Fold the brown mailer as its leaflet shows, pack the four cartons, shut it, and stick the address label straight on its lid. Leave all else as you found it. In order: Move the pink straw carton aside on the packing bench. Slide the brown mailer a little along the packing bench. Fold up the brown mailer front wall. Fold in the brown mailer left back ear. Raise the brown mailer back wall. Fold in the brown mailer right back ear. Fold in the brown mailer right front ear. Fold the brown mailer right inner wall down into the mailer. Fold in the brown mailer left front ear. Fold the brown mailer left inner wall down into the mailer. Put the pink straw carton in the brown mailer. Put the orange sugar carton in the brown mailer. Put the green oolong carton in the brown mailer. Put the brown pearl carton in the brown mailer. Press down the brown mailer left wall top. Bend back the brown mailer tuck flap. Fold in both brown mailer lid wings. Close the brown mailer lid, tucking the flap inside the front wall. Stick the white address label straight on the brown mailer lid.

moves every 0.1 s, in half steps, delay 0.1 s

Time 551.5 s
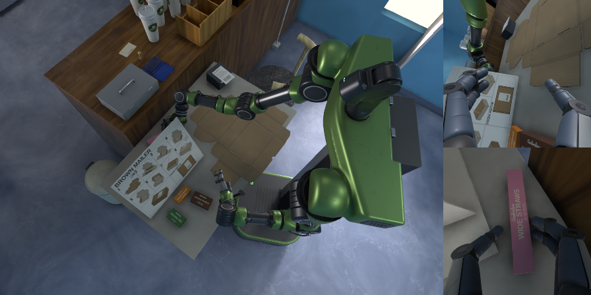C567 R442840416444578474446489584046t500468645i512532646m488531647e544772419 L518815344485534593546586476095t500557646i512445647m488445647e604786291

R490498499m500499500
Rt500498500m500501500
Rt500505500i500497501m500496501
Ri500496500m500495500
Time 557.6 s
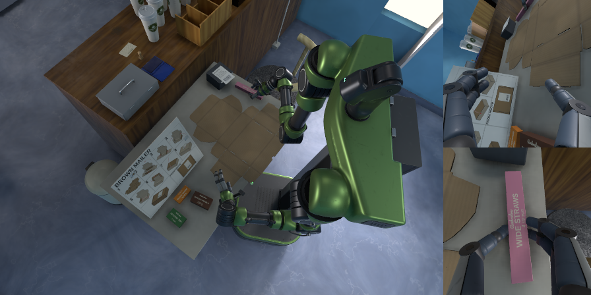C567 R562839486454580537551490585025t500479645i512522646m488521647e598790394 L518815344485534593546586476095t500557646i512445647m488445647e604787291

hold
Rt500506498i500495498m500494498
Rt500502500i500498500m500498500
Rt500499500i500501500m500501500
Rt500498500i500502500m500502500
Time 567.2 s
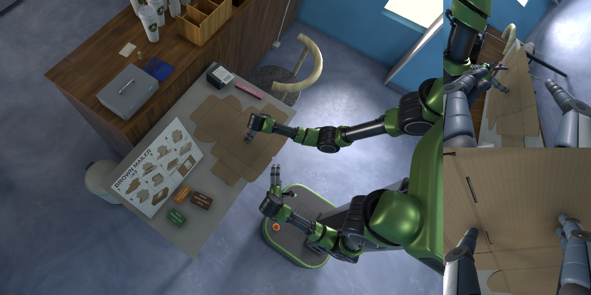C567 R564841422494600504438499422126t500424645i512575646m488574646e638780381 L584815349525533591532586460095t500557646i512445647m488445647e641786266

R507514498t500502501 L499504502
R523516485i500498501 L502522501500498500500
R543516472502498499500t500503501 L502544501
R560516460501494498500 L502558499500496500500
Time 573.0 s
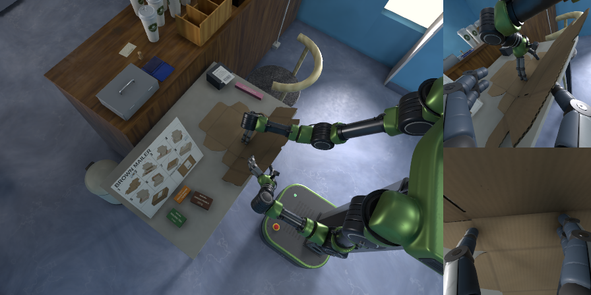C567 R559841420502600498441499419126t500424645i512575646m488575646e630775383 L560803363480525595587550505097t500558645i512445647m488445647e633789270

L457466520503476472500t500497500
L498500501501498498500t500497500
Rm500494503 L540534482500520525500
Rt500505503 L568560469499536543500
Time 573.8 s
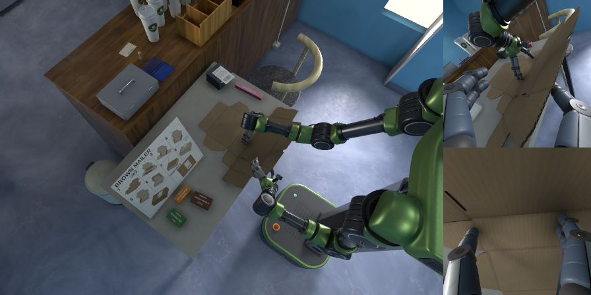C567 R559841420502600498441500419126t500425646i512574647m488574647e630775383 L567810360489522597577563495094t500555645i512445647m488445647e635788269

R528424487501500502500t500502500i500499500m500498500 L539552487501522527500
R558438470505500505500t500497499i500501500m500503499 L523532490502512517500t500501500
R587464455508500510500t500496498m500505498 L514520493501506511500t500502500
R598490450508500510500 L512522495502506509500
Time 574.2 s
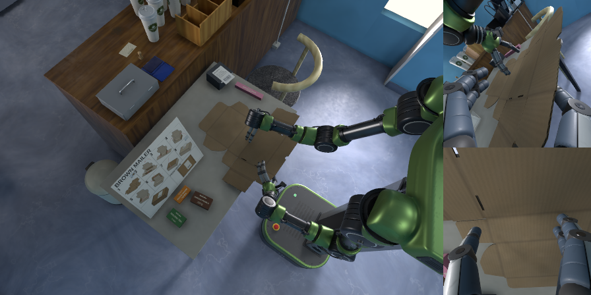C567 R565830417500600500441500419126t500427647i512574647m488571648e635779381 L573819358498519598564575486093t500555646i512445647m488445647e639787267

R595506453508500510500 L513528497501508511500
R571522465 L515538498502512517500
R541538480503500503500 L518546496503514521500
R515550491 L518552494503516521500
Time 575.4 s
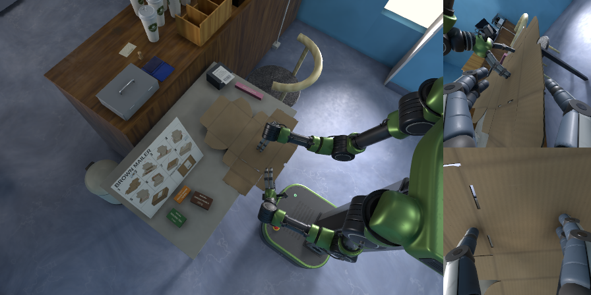C567 R580841409494600504441499419126t500425645i512576646m488574646e656787374 L581838355512515598539590481095t500557645i512445647m488445647e640787266

Ri500497501
L495488503500496494500i500499500m500499500
Ri500496502 L484466506499486481500
L475448510496480470500t500501500
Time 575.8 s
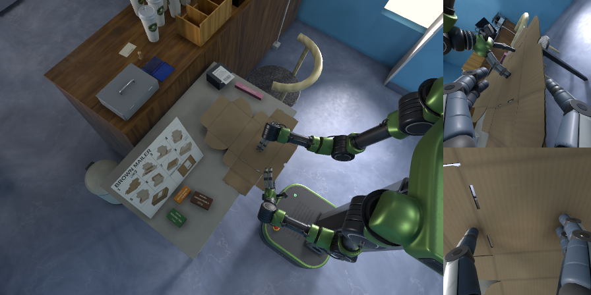C567 R580841409494600504441499419126t500424645i512576645m488574646e656787374 L580837355511515598541590482095t500557645i512444647m488444647e640787267

Rt500501501 L468436512489480462500i500499500m500499500
L462438517487484461500t500501501
Ri500495502 L454444525486484459500
Rt500502501i500495503 L447456529489482458500t500496502
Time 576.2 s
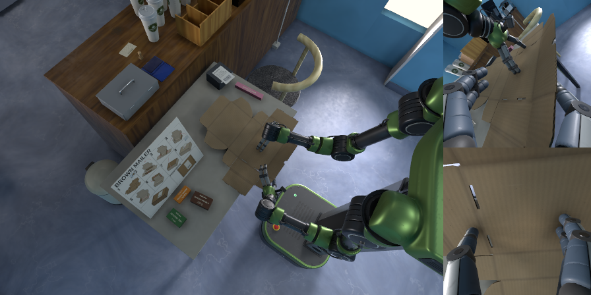C567 R580841409494600504441500419126t500424645i512575646m488574647e656787374 L575827357504520598561578482103t500563644i512444647m488444647e638787267

L439468534489480456500t500492502
Ri500495503 L435484534491478456500t500490502
R504518499 L435498534491476454500t500489502
Ri500494502 L440510530490472452500t500488502
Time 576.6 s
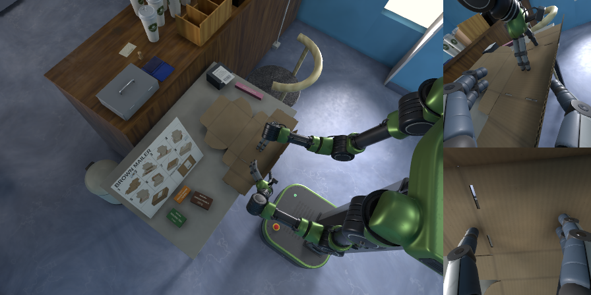C567 R579841409494600504441499419126t500424646i512575646m488574647e656787374 L565823362498527596580558485103t500564645i512443647m488443647e629789272

L448520523491472450500t500488502
L456526519491470450500t500494501i500502500m500502500
Rt500503500 L461532514491470450500t500494501i500505500m500505500
Ri500493503 L468530510490474458500
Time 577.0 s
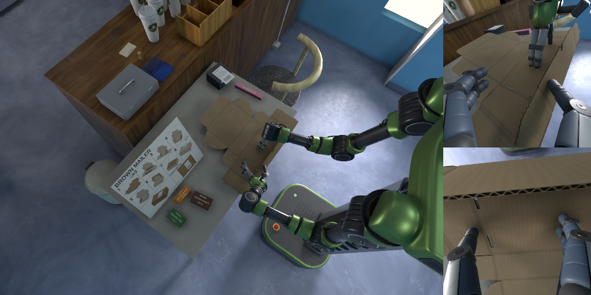C567 R579841409494600504441499420126t500424645i512575646m488574647e656787374 L556827365492534594595531496099t500560645i512444647m488444647e621790276

Lt500497500i500498500m500498500
Rt500503501 L495502497495488478500i500497500m500497500
Ri500492503 L505484481496486468500t500496500
Rt500503502 L500472475494482453500t500494501
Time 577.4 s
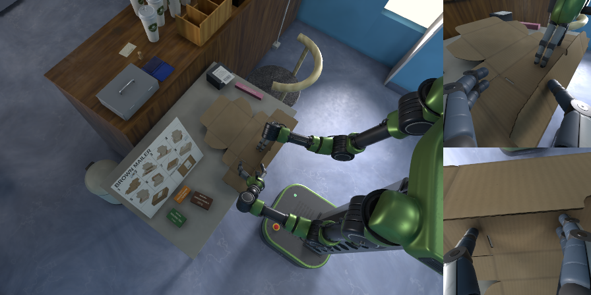C567 R579841410494600503441499420126t500425644i512576646m488574646e656787374 L554829366490540591599513505099t500561645i512445647m488445647e618790278

L481470485492480444500
Ri500491503 L452474508489480441500i500502500m500502500
Rt500503502m500500501 L423480531487482439500t500493501i500505501m500505501
L402486542487482439500t500500499i500501500m500501500
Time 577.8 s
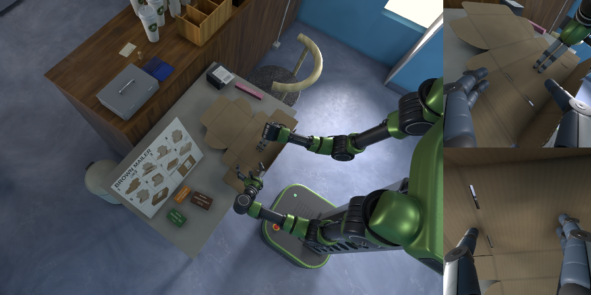C567 R579841409494600504441499420126t500424645i512575646m488574646e656787374 L550824364494548588597481516093t500555646i512445647m488445647e616791279

L389492543485482438500t500501500i500499500m500499500
Rt500504502i500491504 L385498536483480440500
L384502533483478440500t500501500
Ri500490504 L406502525484482450500
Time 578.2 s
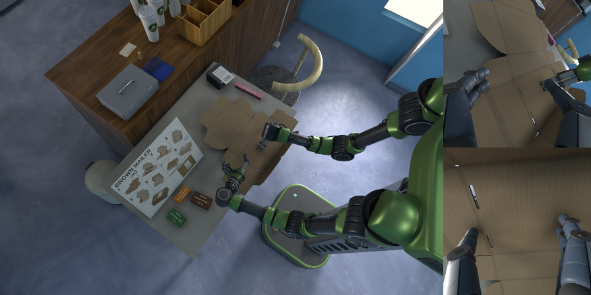C567 R579841409494600504441499419126t500424645i512575646m488574647e656787374 L531824371504556583581450529093t500556646i512446647m488446647e596788287

Rm500499499 L444500516
L478500505495494488500
Ri500490503 L498500501499498498500
hold
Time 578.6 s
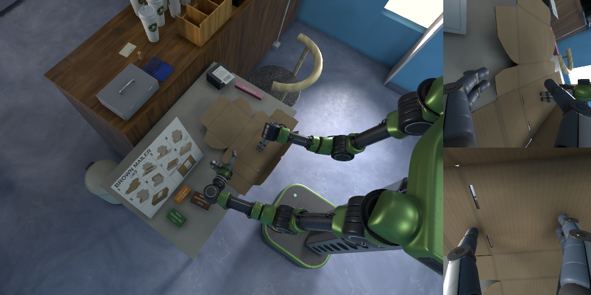C567 R579841409494600504441499419126t500424646i512575647m488574647e656787374 L521824373510559580569438537093t500555646i512445647m488445647e582783292

Rt500505502
Ri500489503
L495508505500498492500t500498500i500501500m500501500
Ri500489504m500500501 L487522511502496478500t500494500i500504500m500504500
L483532518502494468500t500498500i500501500m500501500
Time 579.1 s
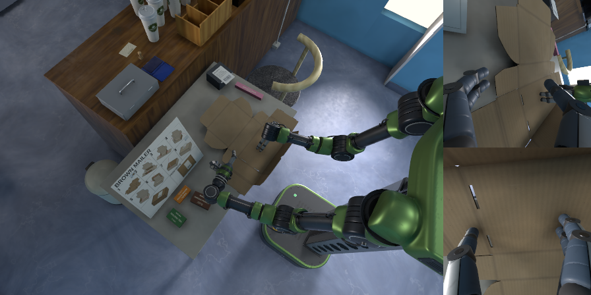C567 R579841409494600504441500420126t500424646i512575646m488574646e656787374 L521825373511559580567436538092t500555646i512446647m488446647e582783292

Rt500505501 L485534525502494463500t500492500i500506500m500506500
L500526533501496471500t500502500i500499500m500499500
Ri500488505 L518512542503502482500t500503500i500499500m500499500
Rt500505502 L537498541506504493500t500506500i500497500m500497500
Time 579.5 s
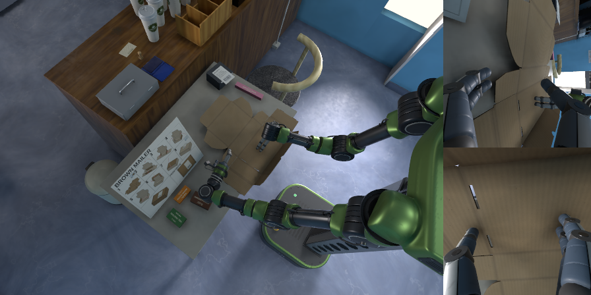C567 R579841409494600503441499419126t500424645i512575646m488574647e656787374 L519830378519554582552424538085t500550646i512449647m488449647e573778296

Ri500487505 L545480533512504501500
L553468520514506504500t500503500i500497500m500498500
Rm500500499 L555452512511510507500
Rt500506502i500487504 L558448515502514509500t500502500m500498500
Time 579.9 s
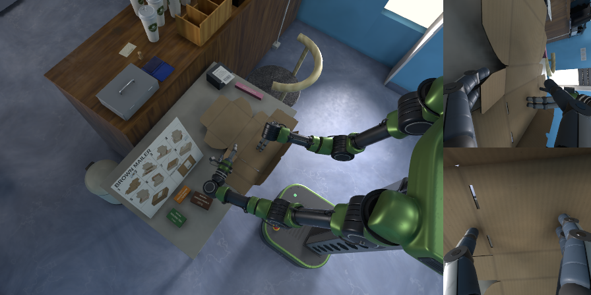C567 R579841409494600503441499419126t500424645i512575646m488574647e657787374 L527826383522549584553422532094t500556646i512445647m488444647e576779297

Rt500506503 L559450526494518509500
Ri500487504 L559460543488520505500
Ri500486504 L558474553485518502500i500501500m500501500
L554494562486514498500
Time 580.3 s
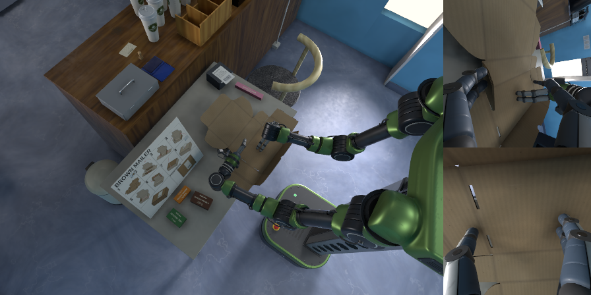C567 R579841409494600503441499419126t500424645i512575646m488574646e656787374 L537819388528554580560425529097t500557646i512443647m488442647e583783297

Rm500500501 L549512565486508498500
Rt500507503i500486505 L541528565490502499500t500501500i500501500
L532544560493496502500i500501500
L523544547498494506500
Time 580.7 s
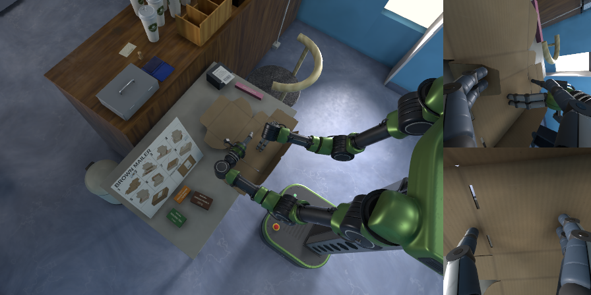C567 R579841409494600504441499419126t500424645i512575646m488575647e656787374 L545821399532560574561428532097t500557646i512443647m488443647e584782302

Ri500485505m500499500 L513530528
L504506501502496507500t500502500i500498500m500499500
L495482474505498512500
L490470452509500519500t500502500i500498500m500497500
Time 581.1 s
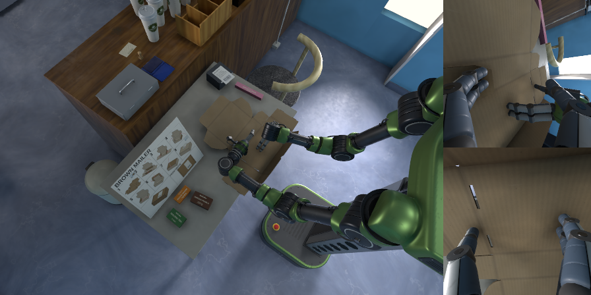C567 R579841409494600504441499419126t500425646i512575646m488574646e656787374 L547825403528561575563430534098t500558646i512443647m488443647e585781304

Ri500484505 L484468444510502523500m500496500
L472486441512500526500t500502500i500498500m500496500
Rm500499500 L458508439514498526500t500501500m500497500
L451526452512496518500i500499500m500499500
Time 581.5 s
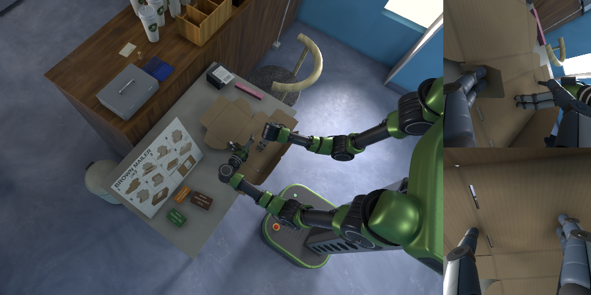C567 R579841409494600504441499419126t500425646i512575646m488574646e656787374 L543821393519559578572437529103t500560646i512441647m488440647e589785297

Ri500484505 L451532475505496497500m500501500
L455532496499496479500t500501500m500501500
Rt500507502i500483505 L460532510497498466500
L468526510496498470500
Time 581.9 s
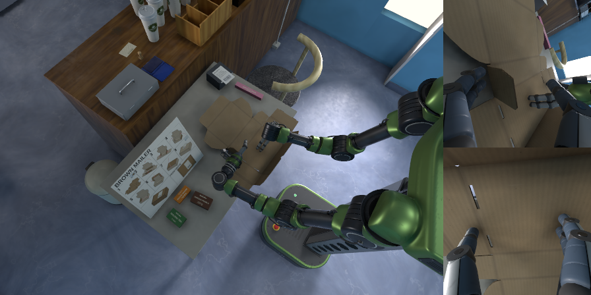C567 R579841409494600504441499419126t500424646i512575646m488574646e656787374 L534826389519556581570435529103t500561646i512441647m488440647e585783297

L481514507497500481500
Ri500483506
Rt500508503
Rm500500501
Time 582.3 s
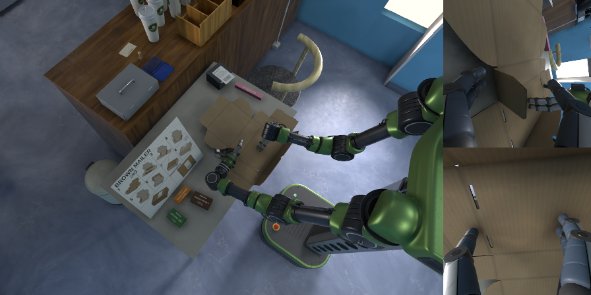C567 R579841409494600503441499419126t500425645i512575646m488574646e656787374 L531829390525554580562427530104t500561646i512441647m488440647e576778301

hold
Ri500482505
L503500503i500499500
Rm500500499 L511502513503502503500
Rt500508503 L522502525507506506500t500501500i500498500m500499500
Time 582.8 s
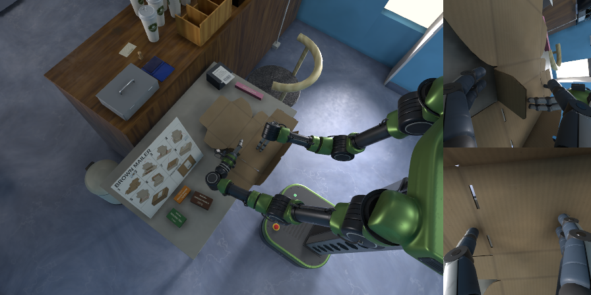C567 R579841409494600503441499419126t500425645i512575646m488574647e656787374 L531829390525554580562427530104t500561646i512440647m488440647e576778301

Rt500508504 L532502529510508509500i500499500
L535500526513510514500t500501500i500499500
Ri500481505 L534498513520512520500i500499500m500499500
L532498502528512526500t500501499
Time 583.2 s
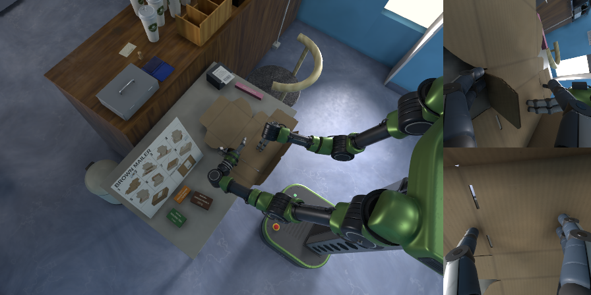C567 R579841409494600503441499419126t500424645i512574646m488574646e656787374 L535829394525552582566429524108t500562646i512436646m488438646e577778303

Ri500482505 L535500495537510531500t500501500
L536504489543506534500i500509503
L538508483546504537500i500512503m500507502
Rt500510503i500484505 L538514481545504539500i500515504m500509503
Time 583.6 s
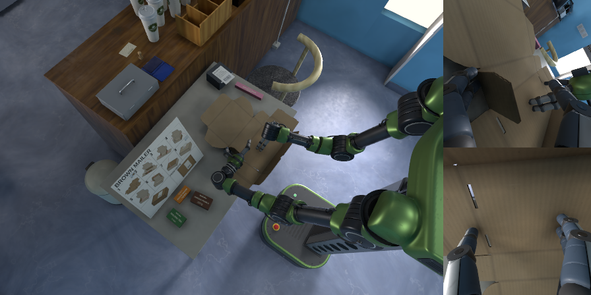C567 R579841409494600503440499420126t500424645i512573647m488574646e656787374 L540829393521540589579439509116t500563646i512428644m488432645e581781301

Rt500510504 L536518483540508544500i500517504m500511503
L533522486532510550500i500512504m500507502
Rt500510504 L528524489527512555500t500495501m500508502
Ri500484505 L527526491524512558500t500493501i500513504m500509502
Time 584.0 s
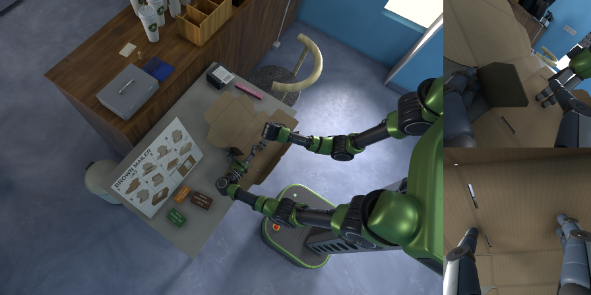C567 R579841409494600503440499420126t500424645i512573647m488574646e656787374 L543831389514522596593463495116t500563646i512428644m488433646e584783298

Ri500485505 L523524492522512558500t500493501
L523522492518510557500t500494501i500516505m500510502
Rt500510503 L520518493513508551500t500495501i500518505m500510502
L520514495511506544500t500495500i500519505m500511502
